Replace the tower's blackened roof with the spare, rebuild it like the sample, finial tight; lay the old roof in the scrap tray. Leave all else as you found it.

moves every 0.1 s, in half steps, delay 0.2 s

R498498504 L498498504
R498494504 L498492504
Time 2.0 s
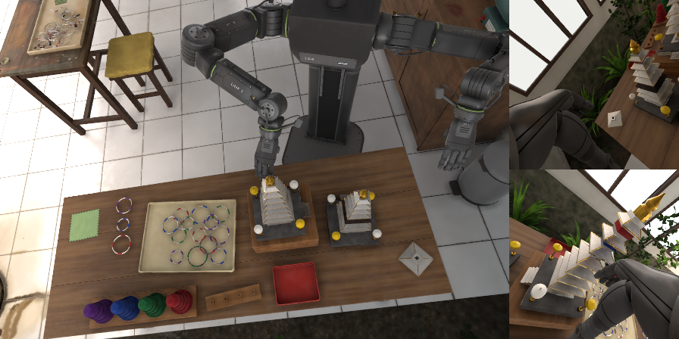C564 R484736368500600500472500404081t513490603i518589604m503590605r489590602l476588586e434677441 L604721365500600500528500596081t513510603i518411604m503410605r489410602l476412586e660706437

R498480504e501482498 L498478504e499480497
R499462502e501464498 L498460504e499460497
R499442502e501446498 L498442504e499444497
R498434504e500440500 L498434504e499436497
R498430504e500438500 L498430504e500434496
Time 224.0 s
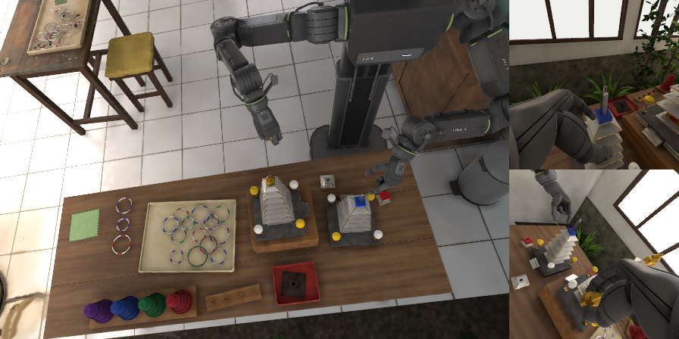C564 R486721386500600500545500411018t513523605i520553605m505554605r491536547l482535543e451700473 L557745356435576499496499600029t513489605i512432605m506464562r492466555l482467550e657724399

Rt500512496 L478622582l501501500e487574553
L473626573e479570554
L468632565500504500500e471568553
L464634554e462564553
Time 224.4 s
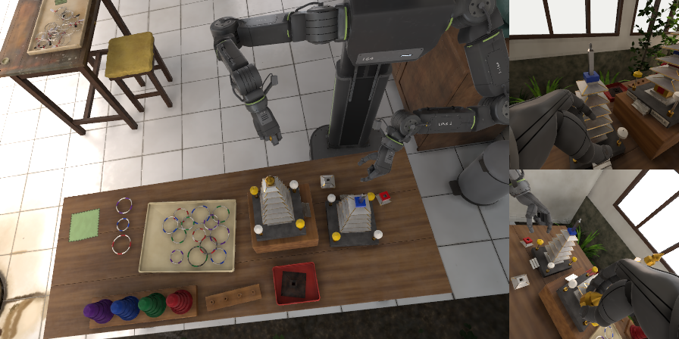C564 R485721386500600500545500411018t513523605i519553605m505554605r491536547l482535543e450700473 L555762371436576499498499600029t513489605i512432605m506464562r492466556l482467550e657736407

L458630544e451560548
L453622536498502499500e443552542
L453602525e443542533
L462574516e450528523
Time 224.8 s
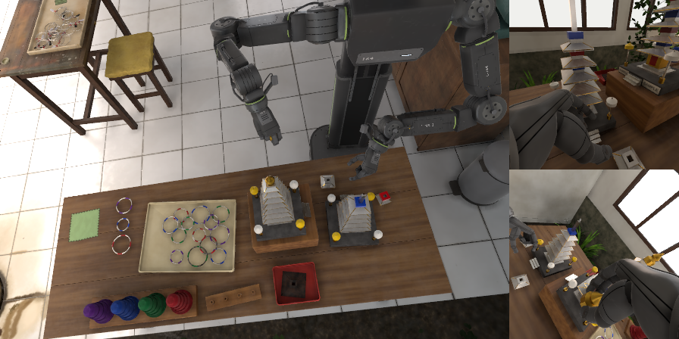C564 R485721386500600500545500411018t513523604i519553605m505554605r491536547l482535543e450700472 L550781380436576500499499600029t513489605i512432605m506464562r492466556l482468550e652746415

L474544508e466516513
L488522503
Rt499512497m501495498
hold
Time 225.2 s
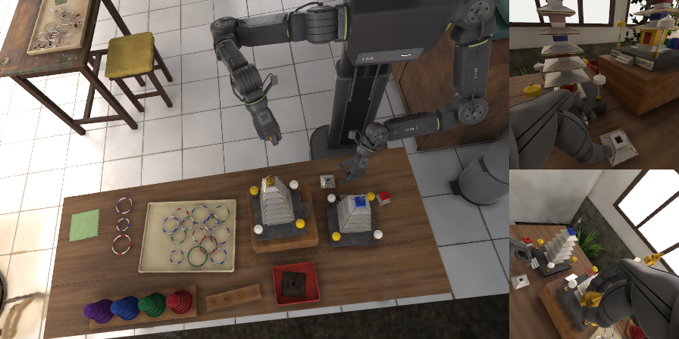C564 R485721386500600500545500411018t513523604i519553605m505554605r491536547l482535543e450700472 L542797383436577500500500600029t513489605i512432605m506464562r492466556l482468550e644752420

hold
L501498503
L497502501t500497500i500503500
L481520502
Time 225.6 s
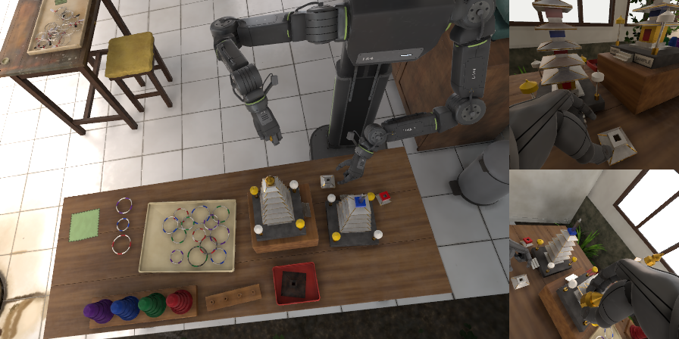C564 R485721386500600500545500411018t511523604i519553604m506555605r491536547l482535543e450700472 L541799384436577500500500600029t513489605i512432605m506464562r492466556l482468550e643752420

L464542501t500492499i501508499m500500499r500500498l500499499
L453554502t500499500i500501500m500500501r500500499l500499500
Rt502512497i499495499 L453552501t501495499i501506499m499500500
L468538503t500499500i500501500m500500501r500500501l500500501
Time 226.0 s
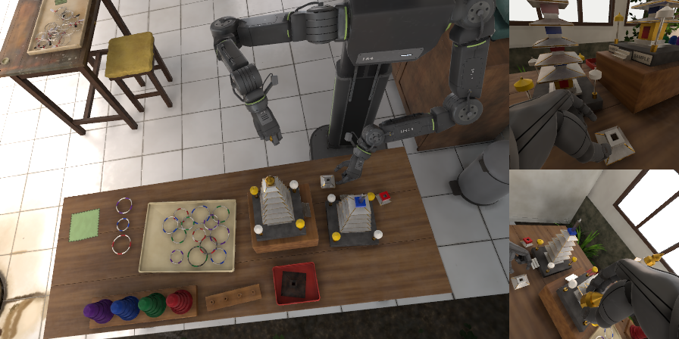C564 R485721386500600500545500411018t511523604i519553604m506555605r491536547l482535543e450700472 L540800384436577500500500600025t513487605i512435605m506464562r492466556l482468550e640753421

L484520501t500494500i500504500
Lt500497501i500503501
Lt500497500i500504500
Lt500496500i500505500
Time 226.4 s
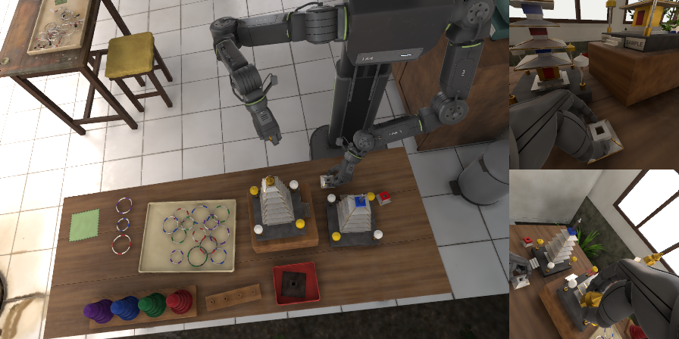C564 R485722386500600500545500411018t512523604i519553605m506555605r491536547l482535543e450700472 L532809384436577500500500600017t513482604i513440605m505464562r492466555l482467550e632756424

Lt500498500i500502500
Lt500493499i501507499m500500499r500500499l500500499
Lt501489497i502512497m500500497r500500497l500500498
L501484503t501487496i502513496l501500498e502494490
L502458501t501486496i502514496m500500497l501500498e511490481
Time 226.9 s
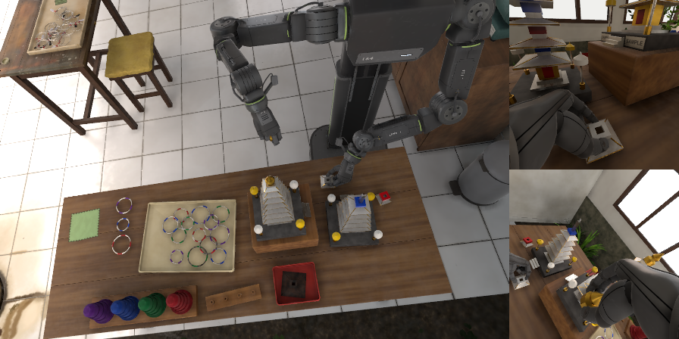C564 R485721386500600500545500411018t512523604i519553605m506555605r491536547l482535543e450700472 L532809384436577500500500600013t513479605i513443606m506464563r492466555l482467550e632756424

L503422497i501514496m500500497r500500498l501500498e521482470
L506388492r500500498e527474460
L509366486m500500497r500500498l500500498e526466453
L511354481e524460447
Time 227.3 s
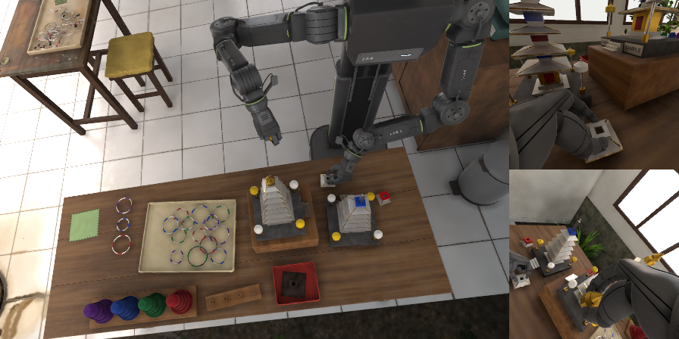C564 R485722386500600500545500411018t512523604i519553605m506555605r491536547l482535543e450700472 L532806384436577500500500600011t513478604i514444605m506463559r492466553l483467548e633754422

L514352475500498500500m500500497r500500498l500500498e519454445
Rt502513497 L515352472e514450445
L517352468e511446443
L519352464m500499499r500499498l500499498e508444444
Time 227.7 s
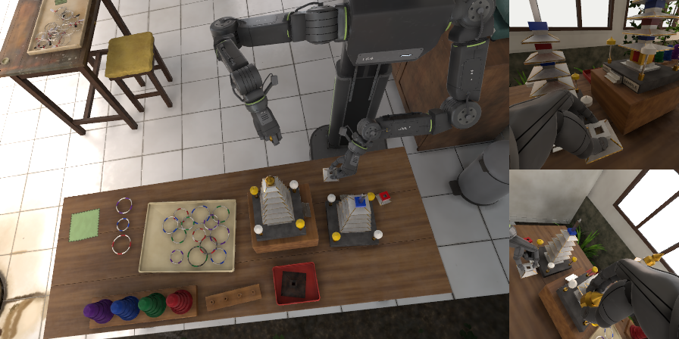C564 R485721386500600500545500411018t512523604i519553605m506555605r491536547l482535543e450700472 L534782380436577500499500600011t513478604i512444605m506463555r492466550l482467545e637749414

L518354460499500502500e504440443
L520356456e508422435
L523358451e515392423
L527360446500498500500e520372423
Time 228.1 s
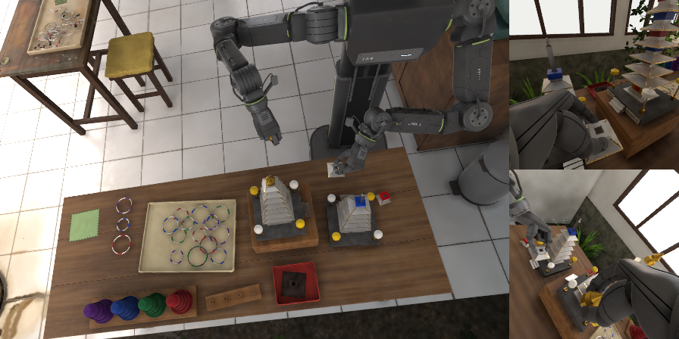C564 R485722386500600500545500411018t513523604i519553605m506555605r491536547l482535543e450700473 L536762375436577499498500600012t513478604i512444605m506463554r492466548l482466544e639740405

L529364441m500500499r499499499l500499500e525360430
L533368434e530356444
L538380423e532368460
L544400410e533394476
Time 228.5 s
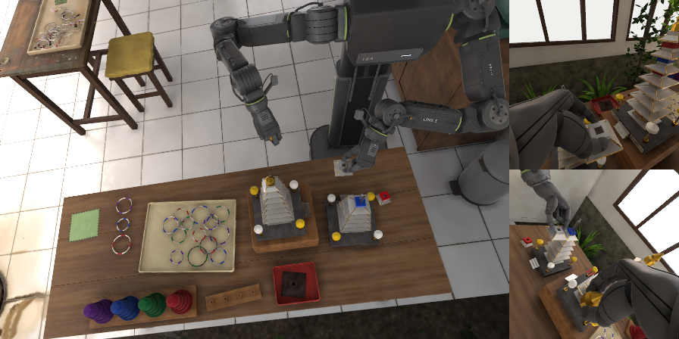C564 R485721386500600500545500411018t513523604i519553605m506555605r491536547l482535543e450700473 L540737366436577499498500600012t513478604i512444605m506462553r492465547l482465543e642722393

L546436405
L545482406499498502500
L537522425e510520507
L527544451
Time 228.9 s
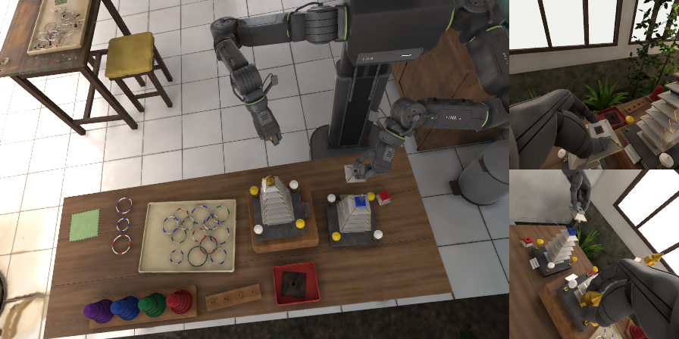C564 R485722386500600500545500411018t513523604i519553605m506555605r491536547l482535543e450700473 L545721352436577499498500600012t513478604i512444605m506463552r491465547l482465543e647704388

L516544474
hold
L504512500498500499500
hold
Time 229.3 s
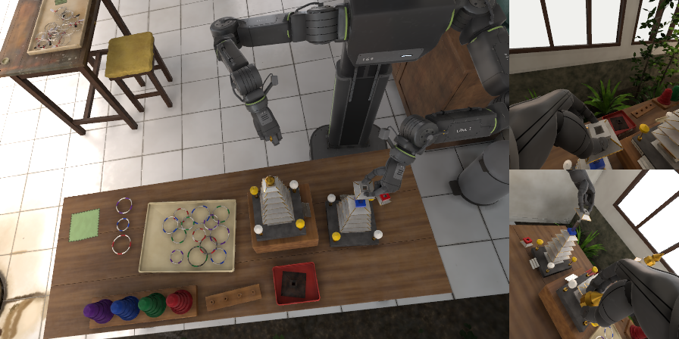C564 R485721386500600500545500411018t513523604i519553605m506555605r491536547l482535543e451700473 L550725341435576498497500600012t513478604i512444605m506463552r491465547l482465543e649707389

hold
hold
hold
L502502501501500503500
L502510501503498503500
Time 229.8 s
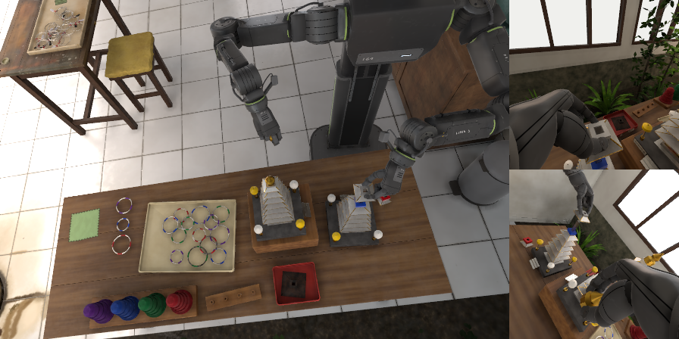C564 R485721386500600500545500411018t513523604i519553605m506555605r491536547l482535543e451700473 L550727341436577498497500600012t513478604i512444605m506463552r491465547l482465543e649708389

L502520501
L502528501
L504534502
L504542502
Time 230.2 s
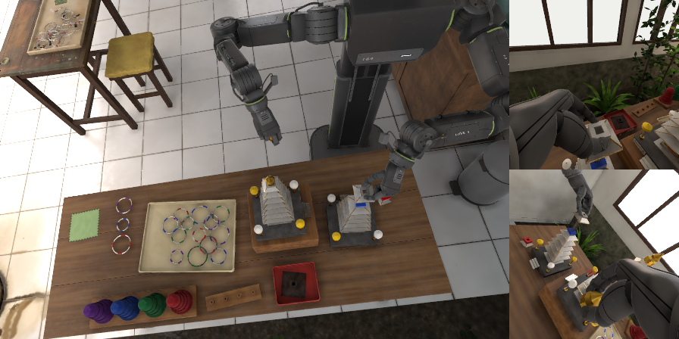C564 R485721386500600500545500411018t513523604i519553605m506555605r491536547l482535543e450700473 L550729341435576498496499600012t513478604i512444605m506463552r491465547l482465543e649709390

L503556503
L503570503e498532510
L503566503
L501554503t501489497i502510497r500499500
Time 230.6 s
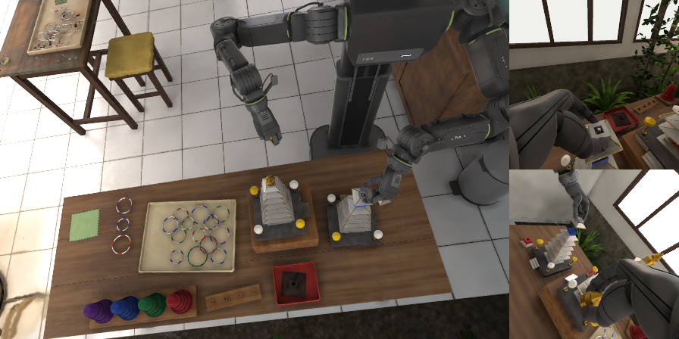C564 R485721386500600500545500411018t513523604i519553605m506555605r491536547l482535543e450700473 L550737341435576498496499600012t513478604i512444605m506463552r491465547l482465543e649713391

L502534501t500496499i500504499r500499500
L501518503t500501500i500499500r500501500
Lt500501500i500499500r500501500
Lt500502500i500498500
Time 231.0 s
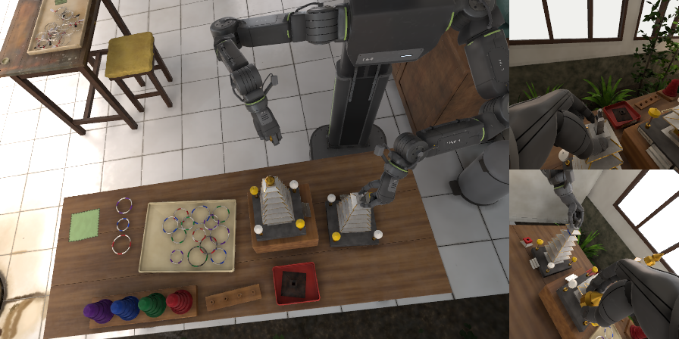C564 R485721386500600500545500411018t513523604i519553605m506555605r491536547l482535543e450700473 L550745341435576498496499600013t512479604i512444605m506463552r491464547l482465543e649717392

Lt500502500i500498500
Lt500505500i500494500m500500502r500500501l500501501
Lt500509500i500491500m500501505r500502502l500500502
Lr500501505l500501503
L504498502m499500505r500500503
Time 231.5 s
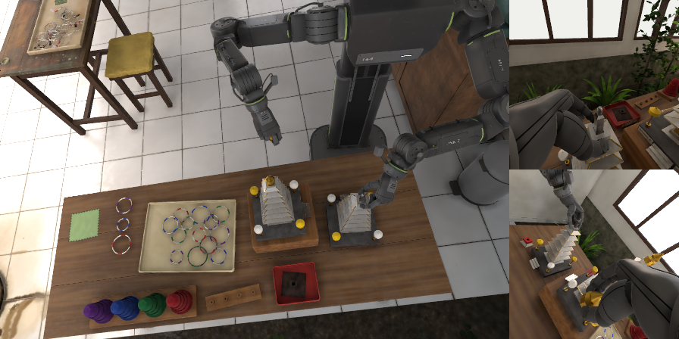C564 R485721386500600500545500411018t513523604i519553605m506555605r491536547l482535543e450700473 L550746341435576498496499600016t512481604i512441605m506463552r491465547l482465543e648718393

Lm499500505r500500502l501502504
L514488504r500499503
L531470505m500500503
L558456513500498500500r500499503l500500502
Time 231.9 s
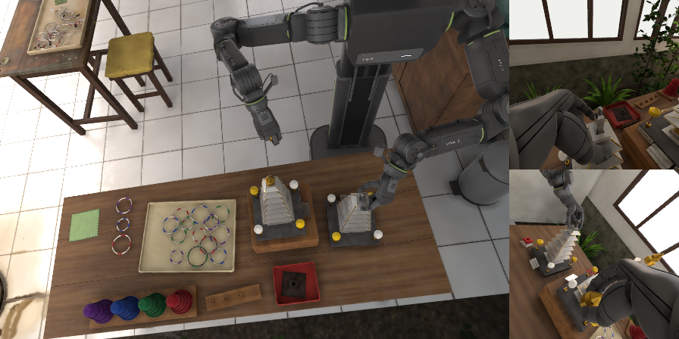C564 R485721386500600500545500411018t513523604i519553605m506555605r491536547l482535543e450700473 L550746341435576498496499600028t512489604i512433605m505463559r491466551l482466547e649718393

L588454525500494500500r500500502
L608474543500490500500e595488537
L616506558500488500500r500501501e603502554
L612542567500486500500e599520567
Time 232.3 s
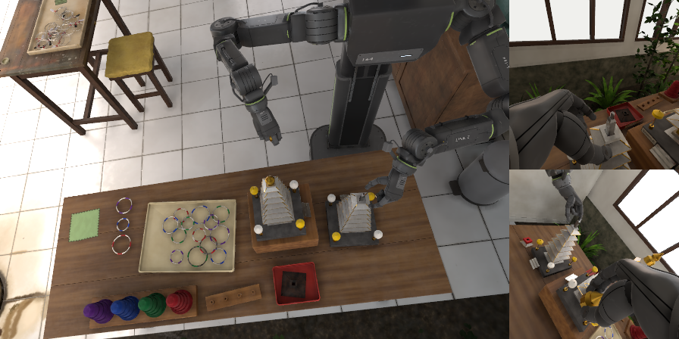C564 R485722386500600500545500411018t513523604i519553605m506555605r491536547l482535543e450700473 L555741341435576498496499600029t512489604i512433605m505463562r491465554l482467550e655716394

L602572571501486498500e588534576
L591592570501486498500e574542578
L581606568501486498500e562546581
L570614563500486500500e549550580
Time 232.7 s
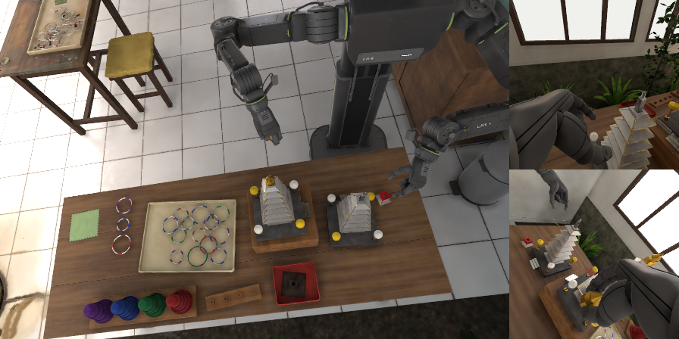C564 R486721386500600500545500411018t513523604i519553605m506555605r491536547l482535543e451700473 L575744351435576492488499599029t512489604i512433605m505463562r492466556l482467550e672718403

L561622559500486500500e535552578
L553628553498486499500e522554572
L544632549499484497500e509556566
L532636541501486498500e494558557
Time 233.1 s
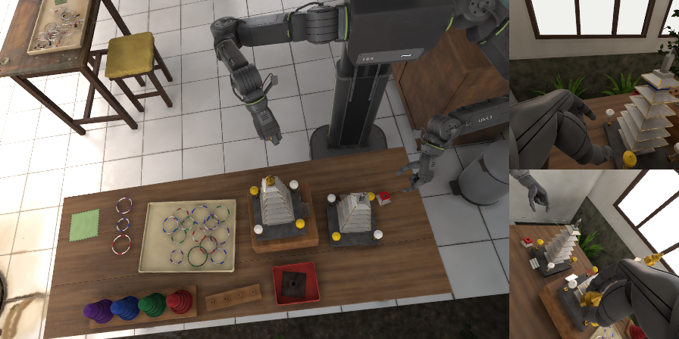C564 R485721386500600500545500411018t513523604i519553605m506555605r491536547l482535543e450700473 L587762360436576487480499598029t512489604i512433605m505463562r492466556l482467550e681726416

L516634532501486498500e478562547
Rt501513496i500495498m499495499 L502618521500490500500e467558533
L491592509e465548519
L489558504500496500500e472532509
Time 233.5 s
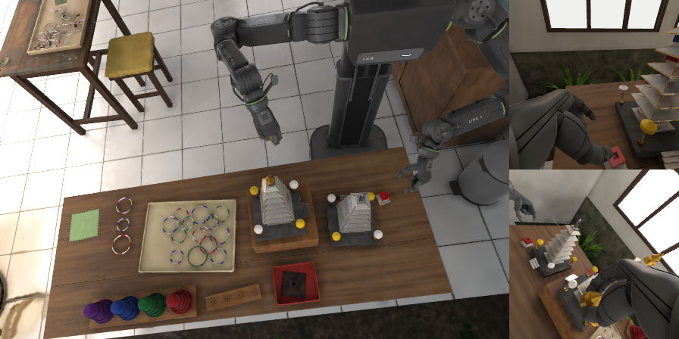C564 R486721386500600500545500411018t513523604i519553605m506555605r491536547l482535543e450700472 L592780366438576483473500596029t512489604i512433605m505463562r492466556l482467550e681735426

L491530500e481518502
Rt501507498i499496499m500495498 Le491506500
hold
hold
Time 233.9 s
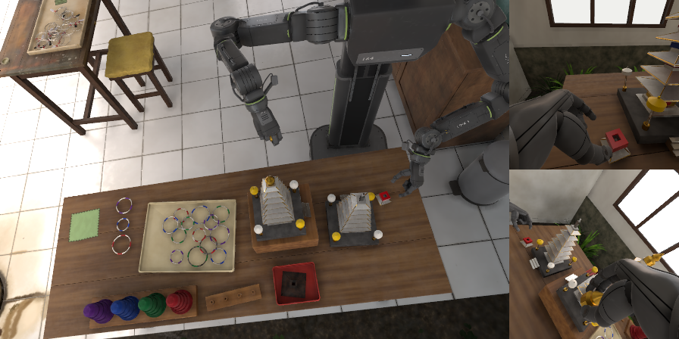C564 R485721386500600500545500411018t513524604i520554605m505556605r491536547l482535543e450700472 L591795367438576480469500595029t512489604i512433605m505463562r492466556l482467550e677741428

Rm500496499
L499502502t500498500i500502500
L485522495t501495500i501505500r500500499
L469544490498500499500t500498500i500501500
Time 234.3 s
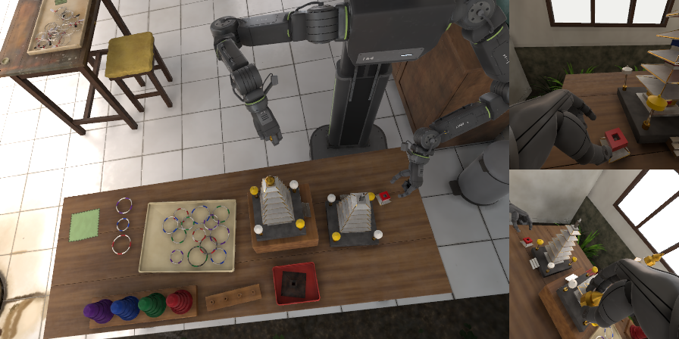C564 R485721386500600500545500411018t513524604i520554605m505555605r491536547l482535543e450700473 L591796367439576480469500595029t512489604i512433605m505463562r492466556l482467550e676741428

L458556487t500499500
L458554487t500498500i500503500
L469538490t500492500i500505500r500500501e459522488
L484522497t500496500i500505500
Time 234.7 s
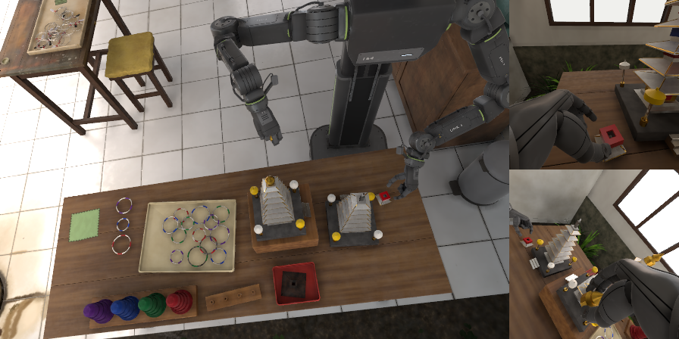C564 R486721386500600500545500411018t513524604i520554605m505555605r491536547l482535543e450700473 L587801366439576480469500595025t512487604i513435605m505463562r492466555l482467550e671745428

L496508500t500496500i500505500
Lt500496500i500505500
Li500505500
Lt500498499i500503499
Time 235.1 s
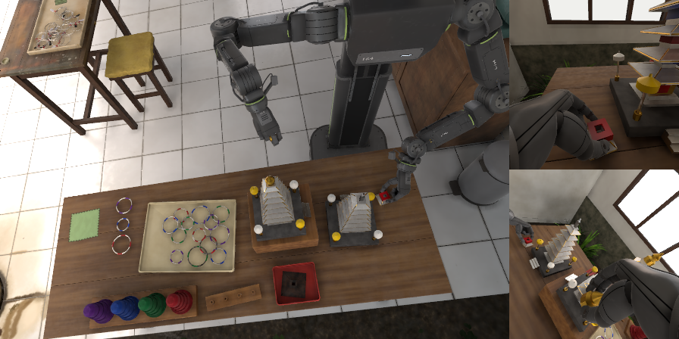C564 R485722386500600500545500411018t513524604i520554605m505555605r491536547l482535543e450700472 L583806364439577480469500595017t513482604i513440605m505463562r492466556l482467550e666748427

Lt501493499i501508498m500500499r500500498l501500499
Lt501488497i502513496m500500497l501500498
L502484501t501487497i502513497r500500497
Rt499508498m500495498 L500458500t501486497i502514497m500500497l501500498
L500424496500502500500m500500497r500500498l500500498
